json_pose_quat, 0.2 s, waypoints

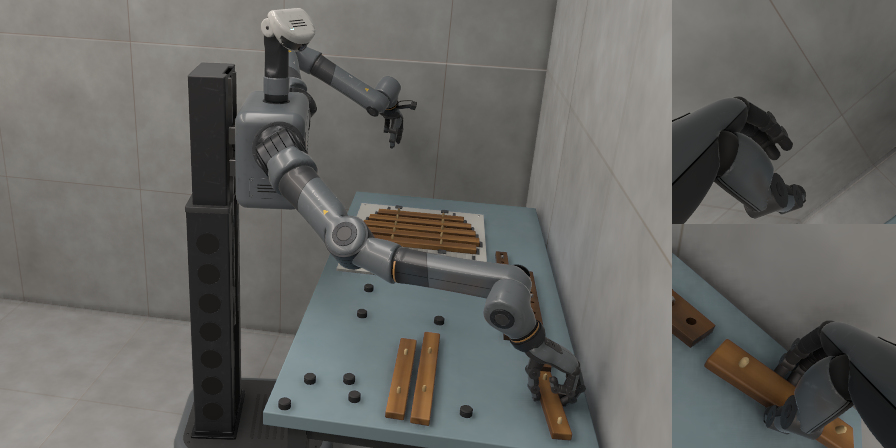R 628 -645 18, 3 0 -100, 100 -8 3, 32, tips 16 22 124, 26 70 125, 6 70 125, -13 41 66. L 408 563 168, 0 0 -100, -26 -97 0, 40, tips 17 -18 124, 26 -75 124, 6 -75 125, -13 -40 66. Base. Camera 188 -1777 814, 1 93 -38, 100 0 4
{"right": {"position": [0.628, -0.645, 0.018], "rotation": [0.011, 0.734, 0.679, 0.012], "gripper": 0.032, "thumb": [0.016, 0.022, 0.124], "index": [0.026, 0.070, 0.125], "middle": [0.006, 0.070, 0.125], "ring": [-0.013, 0.041, 0.066]}, "left": {"position": [0.408, 0.563, 0.168], "rotation": [0.002, -0.991, 0.130, 0.000], "gripper": 0.040, "thumb": [0.017, -0.018, 0.124], "index": [0.026, -0.075, 0.124], "middle": [0.006, -0.075, 0.125], "ring": [-0.013, -0.040, 0.066]}, "base": [0.000, 0.000, 0.000]}

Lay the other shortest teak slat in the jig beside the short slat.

{"right": {"gripper": 0.016, "thumb": [0.018, 0.041, 0.118], "index": [0.025, 0.062, 0.122], "middle": [0.006, 0.063, 0.121], "ring": [-0.013, 0.041, 0.064]}, "left": {"thumb": [0.016, -0.018, 0.124], "middle": [0.006, -0.076, 0.125], "ring": [-0.013, -0.040, 0.067]}}
